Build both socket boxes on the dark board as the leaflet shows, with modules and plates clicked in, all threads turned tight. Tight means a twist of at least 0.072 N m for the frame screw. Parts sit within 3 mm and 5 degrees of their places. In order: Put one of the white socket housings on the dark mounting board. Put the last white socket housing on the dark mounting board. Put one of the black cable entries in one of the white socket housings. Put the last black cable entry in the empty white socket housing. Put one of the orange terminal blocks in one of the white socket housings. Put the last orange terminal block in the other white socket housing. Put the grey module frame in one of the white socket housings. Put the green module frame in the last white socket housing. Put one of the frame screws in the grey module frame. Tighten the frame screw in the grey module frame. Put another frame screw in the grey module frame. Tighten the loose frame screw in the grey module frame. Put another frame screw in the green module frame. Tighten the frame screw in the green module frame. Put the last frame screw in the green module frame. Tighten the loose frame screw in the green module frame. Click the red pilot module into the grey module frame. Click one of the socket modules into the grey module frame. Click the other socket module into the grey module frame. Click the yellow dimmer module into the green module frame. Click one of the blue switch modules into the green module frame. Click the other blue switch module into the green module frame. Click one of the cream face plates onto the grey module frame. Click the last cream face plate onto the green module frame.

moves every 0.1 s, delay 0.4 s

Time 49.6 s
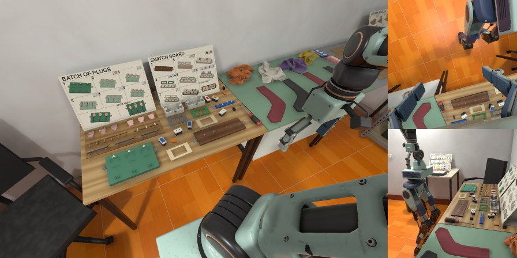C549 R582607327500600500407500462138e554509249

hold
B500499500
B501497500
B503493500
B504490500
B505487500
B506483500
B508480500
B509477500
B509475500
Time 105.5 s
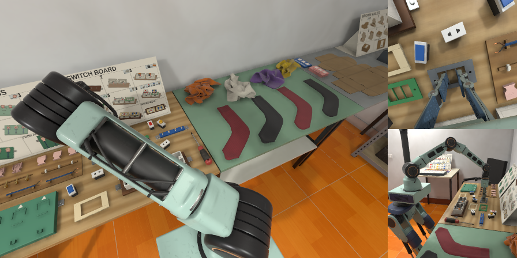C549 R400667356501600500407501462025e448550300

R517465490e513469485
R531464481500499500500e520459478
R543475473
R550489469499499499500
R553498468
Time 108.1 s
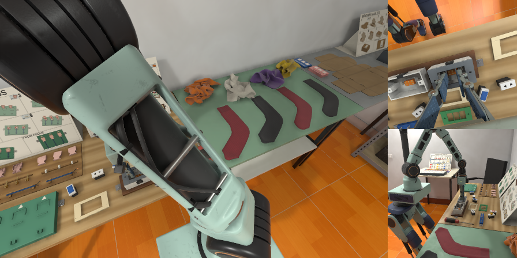C549 R445656328501600501409501458024e474516284

R500506500
hold
hold
R499501499
R499499499
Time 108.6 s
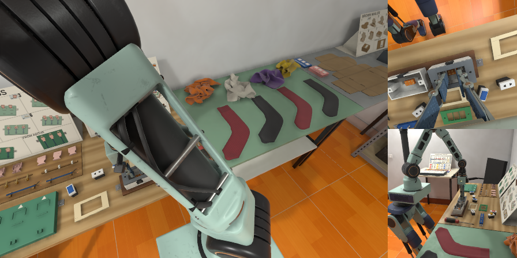C549 R445655328501600500409501458024e475515284

R500498500499500500500
hold
R500503500
R499506500
hold
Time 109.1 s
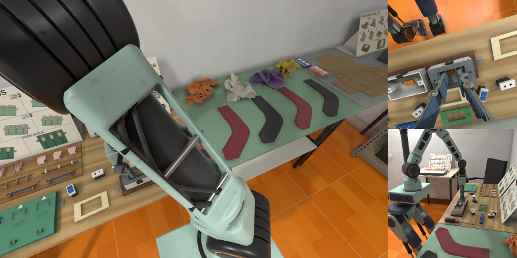C549 R445656328501600500409501458024e475515283

R500501500
hold
hold
R500501500500500500510
R500501500500500500508
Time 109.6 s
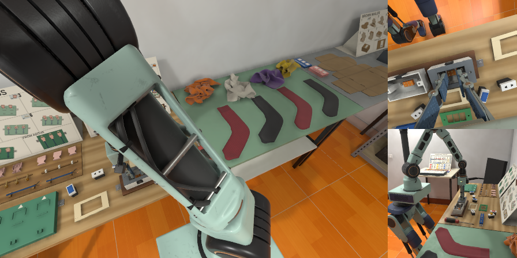C549 R445657328501600500409500458024e474516285

hold
hold
R500495500
R500487500
R498483507e506495494
R495487520e499501502
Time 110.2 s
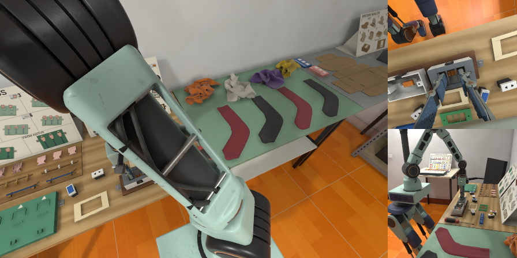C549 R445657328501600500409501458033e474516285

R490493536500501500500e491509514
R487497551e484516524
R485500559500501500500
R485501561
R485509558501501501500
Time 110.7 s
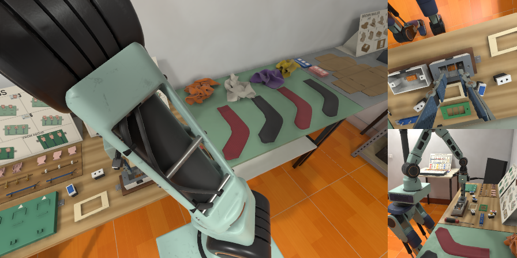C549 R444651332500600500409500458033e476515284

R486521552501502501500
R490529538
R495532521
R498524507
R499511501
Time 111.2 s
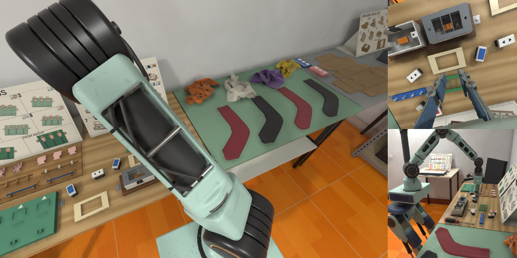C549 R436653364501600499408500461033e465531304

hold
hold
hold
R500501499
R500502499
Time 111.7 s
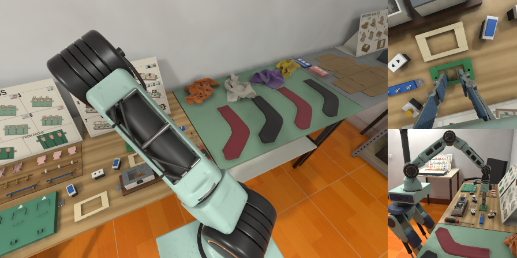C549 R434664373501600500408500461033e462539310

R501507500
R501512500500501500500
R501510500
R500503500500500500467
R500500500
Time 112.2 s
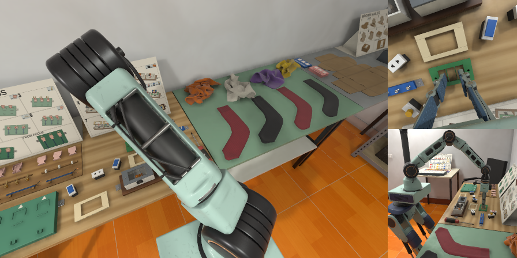C549 R434664373500600500408500461033e462539310

hold
hold
hold
hold
R500498500
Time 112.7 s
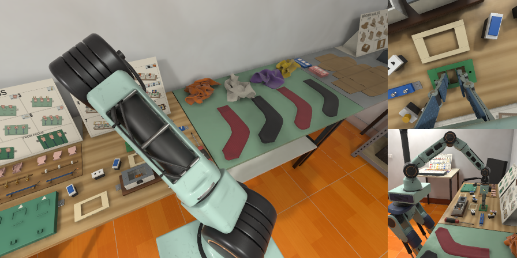C549 R434668373500600500408500462025e461541311

R501488499
R505476497e505485488
R516466489
R529464479
R540475470500499500500
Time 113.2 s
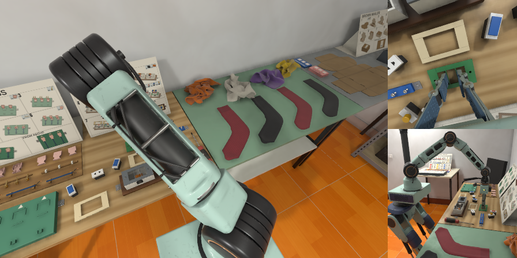C549 R434668373500600500408500462024e461540311

R547489466
R550498464499499499500
R550500464
R549501465499498499500
R545502467
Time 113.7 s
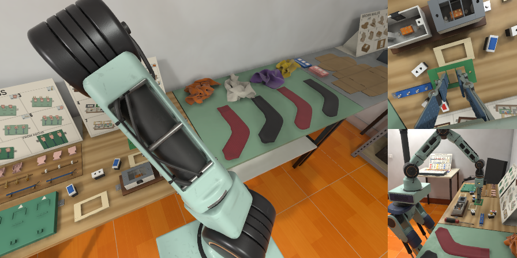C549 R445653364499600501408500461024e470525302

R532505477
R518508487
R507506495
hold
hold
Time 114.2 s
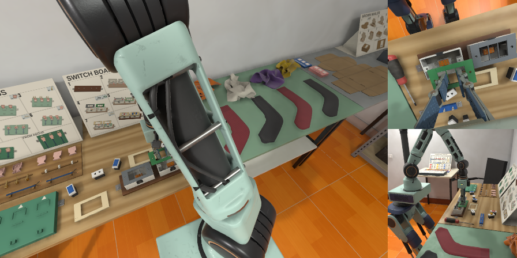C549 R471652345499600501409499459024e486512294

R500500500
hold
R500501500
R500503501
R500505501
R500506500
